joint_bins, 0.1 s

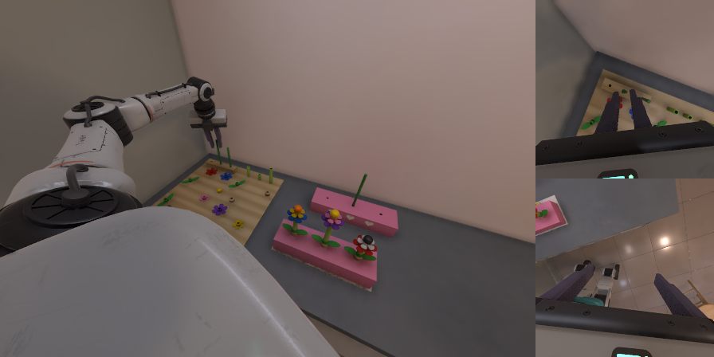R joints -29 130 54 112 128 -92 51, 366 -246 339, 0 0 -100, 0 -100 0, 128. L joints 66 86 -65 63 77 -73 33, 403 764 147, 19 28 -94, 83 -56 0, 22. Torso joints 392. Base. Head 51 40. Camera 124 66 551, 48 60 -64, 78 -63 0

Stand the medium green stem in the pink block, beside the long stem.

128 128 128 128 128 128 128 255 126 125 127 124 129 131 127 43 128 128 128 128 128 128
